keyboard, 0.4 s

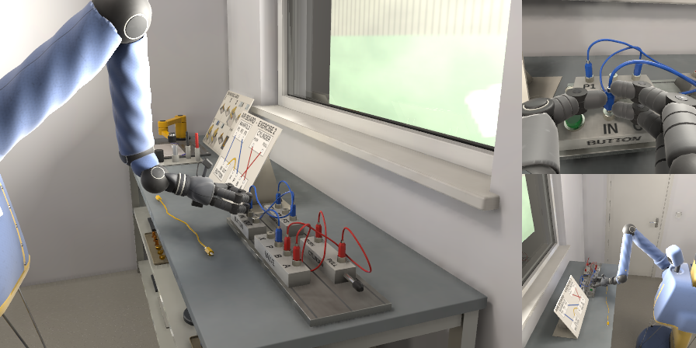R -40 441 1333, 93 30 21, 21 3 -98, 5, tips 0 -14 159, 15 11 161, -15 15 162. Base. Camera 538, 0 27 96, 100 1 0

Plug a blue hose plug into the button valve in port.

> f6 x5 thumb 0 2 -1 index 0 -2 -1 middle 0 -2 -1
